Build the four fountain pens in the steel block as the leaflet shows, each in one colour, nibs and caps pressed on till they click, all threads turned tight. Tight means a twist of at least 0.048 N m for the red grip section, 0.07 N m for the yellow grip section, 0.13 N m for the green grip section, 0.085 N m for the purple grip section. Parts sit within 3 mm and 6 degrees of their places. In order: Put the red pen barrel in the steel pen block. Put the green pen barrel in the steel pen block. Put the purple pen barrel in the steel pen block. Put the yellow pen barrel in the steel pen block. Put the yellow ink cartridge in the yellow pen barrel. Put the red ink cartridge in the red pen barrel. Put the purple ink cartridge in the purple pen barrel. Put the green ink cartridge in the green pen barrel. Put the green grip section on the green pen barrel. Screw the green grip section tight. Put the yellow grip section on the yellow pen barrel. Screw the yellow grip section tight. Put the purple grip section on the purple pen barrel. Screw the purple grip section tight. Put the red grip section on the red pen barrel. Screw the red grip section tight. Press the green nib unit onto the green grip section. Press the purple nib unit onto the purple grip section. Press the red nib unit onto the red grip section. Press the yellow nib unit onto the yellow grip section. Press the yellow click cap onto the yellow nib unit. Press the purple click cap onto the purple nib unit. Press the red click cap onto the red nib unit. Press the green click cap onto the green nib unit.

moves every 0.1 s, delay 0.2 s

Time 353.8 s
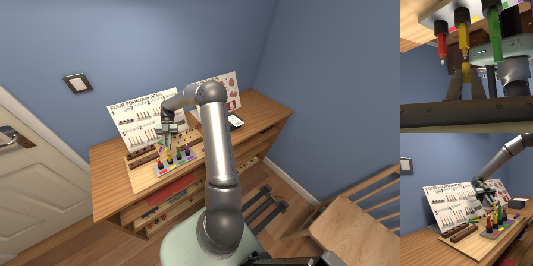C546 R458637352504553415600500505013e510558347

R500504500500500501500
R500508500501500502500
R500510500
R500510500
R500507500
hold
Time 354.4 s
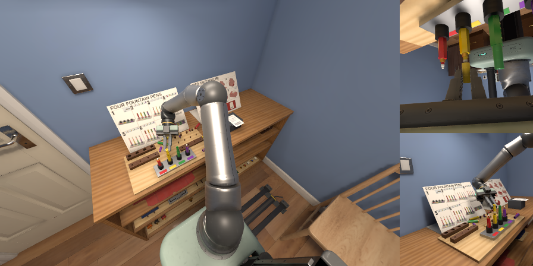C546 R458640352503554416600502505013e510559348

hold
hold
R500500500500500501500
R500500500501500502500
R500501500
R500502500
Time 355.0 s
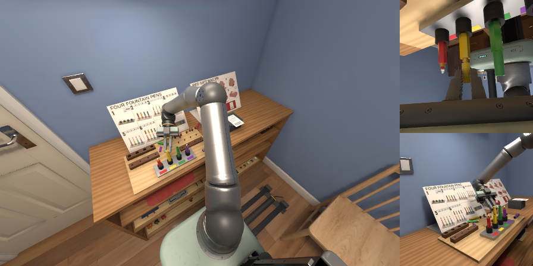C546 R458641352503554416600502505013e510559348

R500502500
R500502500
hold
hold
hold
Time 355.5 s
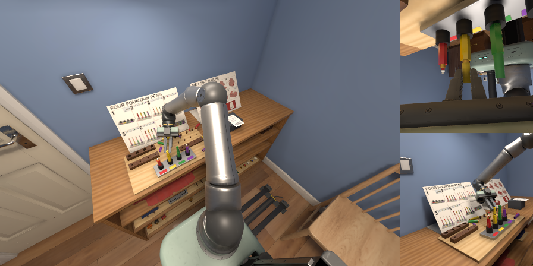C546 R458642352502554416600503505013e510559348

R500500500500500500513
hold
hold
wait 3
R500501500508497500500
R500501500516494501500e499479484
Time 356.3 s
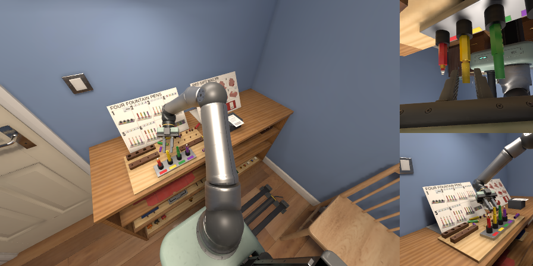C546 R458642352502554416600503505026e510559349

R499501499524491502500
R500502500529489503500
R500501499531488505500
R500501500531488507500
R500501501531488508500
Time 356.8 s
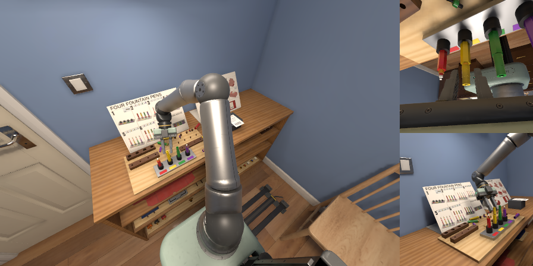C546 R458643352510579440598502519026e509547337

R500501500530489509500
R500501500524490508500
R500500500517489507500
R500501501508473505500e508495488
R500500500502459501500
